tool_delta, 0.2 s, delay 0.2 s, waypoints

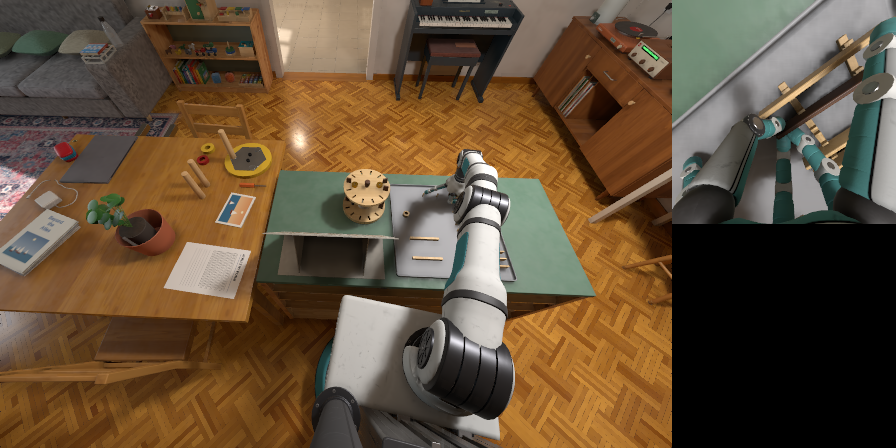R 534 909 677, 16 99 1, -4 2 -100, 6, tips 0 -11 147, 113 -37 129, 7 9 148, -7 9 148, -113 -37 129. Base. Camera 935, 0 86 51, 100 0 0

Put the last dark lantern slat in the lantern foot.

R501500497500500499494t500514492i491503508m493491492r508490492l508503507 B500500500
